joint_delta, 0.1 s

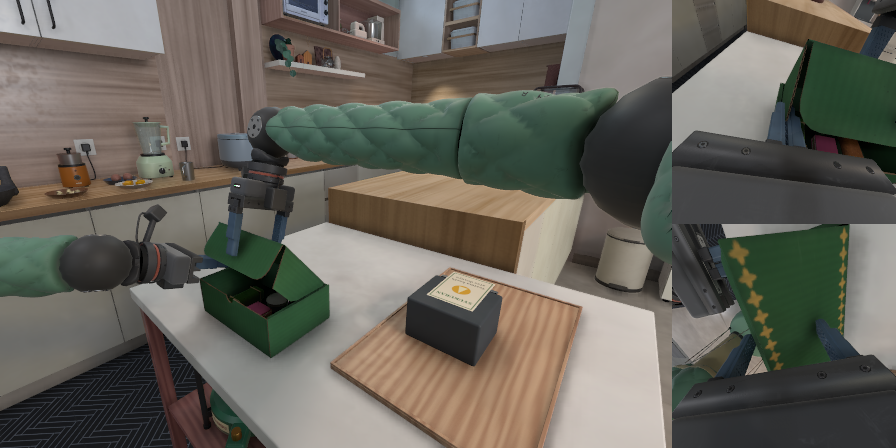R joints 97 10 -91 82 113 -90 1, 747 192 147, -27 9 -96, 91 -31 -29, 85. L joints 67 72 -77 128 15 -40 71, 762 290 97, 89 -31 -33, -33 -94 0, 1. Torso joints 450. Base. Camera 305 -138 364, 89 34 -31, 36 -93 -1

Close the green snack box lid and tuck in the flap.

R496499492485506501485500 L503499499500507497496499 B500500500
